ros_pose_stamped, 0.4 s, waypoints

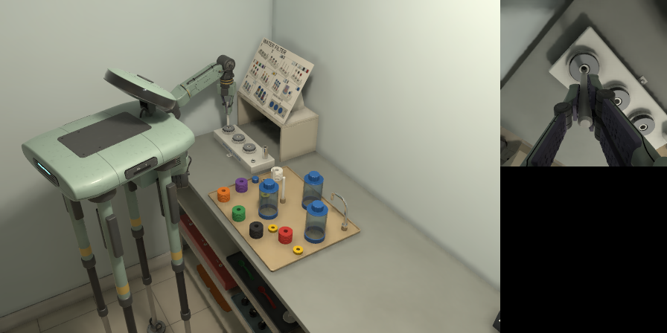R 767 260 170, 0 -1 -100, 50 -87 1, 9. Base. Camera -608 -1247 1243, 59 57 -57, 70 -71 0
pose: {position: {x: 0.7674, y: 0.2603, z: 0.1698}, orientation: {x: 0.966, y: 0.259, z: 0.000, w: 0.003}}
gripper: {position: 0.0087}
base: {forward: 0.0000, left: 0.0000, turn_left: 0.000}

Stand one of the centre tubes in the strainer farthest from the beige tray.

pose: {position: {x: 0.7724, y: 0.2623, z: 0.1484}, orientation: {x: 0.966, y: 0.259, z: 0.003, w: 0.004}}
gripper: {position: 0.0000}
base: {forward: -0.0002, left: 0.0001, turn_left: 0.000}
